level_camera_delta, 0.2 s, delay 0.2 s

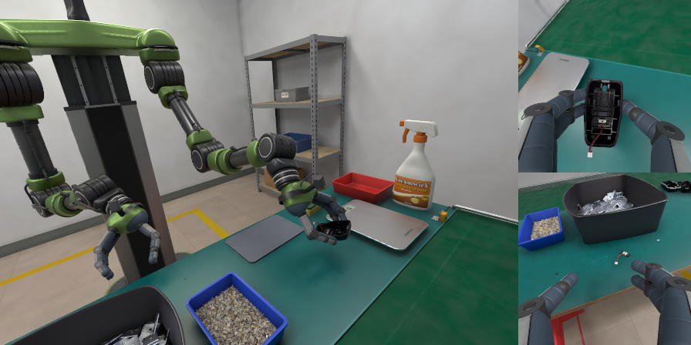R -320 337 420, 32 56 -77, -93 0 -38, 74, tips 0 -46 146, 12 45 147, -12 45 147. L 146 316 460, 69 70 -19, -53 30 -79, 42, tips 0 29 145, 12 -31 147, -12 -30 146. Camera 390, -3 33 94, 100 9 0

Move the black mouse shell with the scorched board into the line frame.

R500500500500500500501t500500500i500500499m500500499 L467496499520536466485t500485495i500515497m500515496
